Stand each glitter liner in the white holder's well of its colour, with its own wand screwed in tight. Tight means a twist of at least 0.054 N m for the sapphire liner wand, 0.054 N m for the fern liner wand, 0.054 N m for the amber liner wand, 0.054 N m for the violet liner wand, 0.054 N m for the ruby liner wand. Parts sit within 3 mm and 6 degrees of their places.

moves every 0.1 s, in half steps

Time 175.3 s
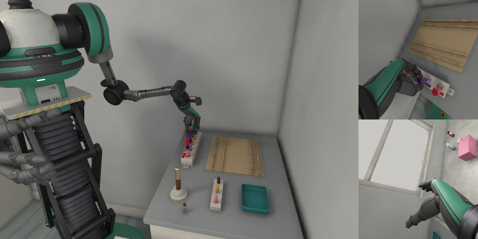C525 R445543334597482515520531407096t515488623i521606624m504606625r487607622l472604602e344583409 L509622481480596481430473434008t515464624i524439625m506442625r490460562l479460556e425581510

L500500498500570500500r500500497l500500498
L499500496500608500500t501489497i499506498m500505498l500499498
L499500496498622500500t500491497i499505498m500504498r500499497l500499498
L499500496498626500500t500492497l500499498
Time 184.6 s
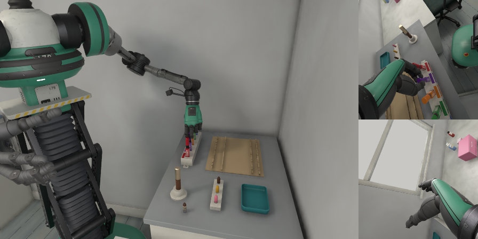C525 R445543334597482515519531407096t515488623i521606624m504606625r487607622l472604602e344583409 L509623481503596528507472596006t521462623i524439625m505444624r490459559l478460553e449555541

Lt491488495m501504498l500499498
Lt490489496r500499498l500499498
Lt494492498i498508498m501502499
Lt498497499i499503499m500501499r500500501l500500501
L498500500500502500500t501500500i500499500m500499500
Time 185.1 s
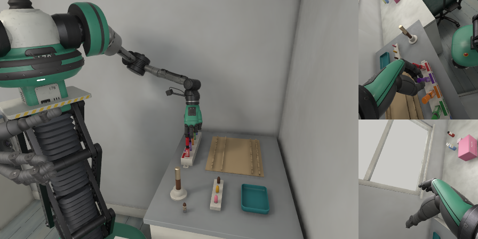C525 R445543334597482515520531407096t515488623i521606624m504606625r487607622l472604602e344583409 L509623481502596528507472596007t520464624i524439626m505444624r490459557l478459552e449555541

Lt501501499i500499500m500498500
L500498500500498500500i500498500m500497501
L500494500498488500500t500502500i500498500m500497501
L502486500496474501500t499505500i500495499m499493500r500500501l500501501
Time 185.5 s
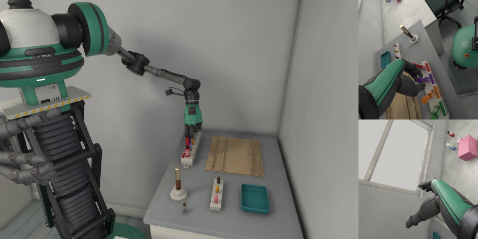C525 R445543334597482515520531407096t515488623i521606624m504606625r487607622l472604602e344583409 L508623481501596527503473596012t521466623i525436626m505440625r490459558l478459553e448555541

L502478502492444499500t496507501i499495500m500492500r500502503l500500502e459518507
L502468502489416498500t495506501i499498500m501494500r500502503l501502503e436528507
L498468502489396496500r500502503l501501503e423536503
L499468496491390493500t497502500r500500502l500500503e425540489
